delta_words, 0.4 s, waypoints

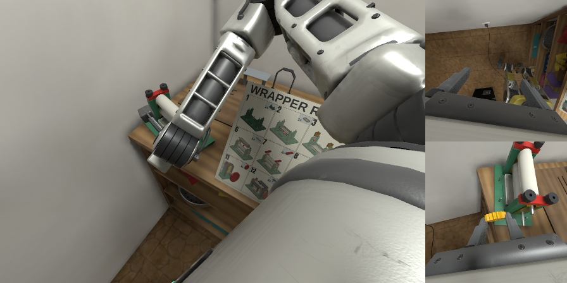R -117 406 311, -27 77 58, 59 -34 73, 39. L -379 196 -103, 0 100 0, 77 0 64, 110. Base. Head -40 51. Camera 1344, 0 78 63, 100 0 0

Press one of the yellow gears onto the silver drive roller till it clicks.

R right 1 away 1 tipaway 0 close 10 L away 1 tipaway 0 B500500410
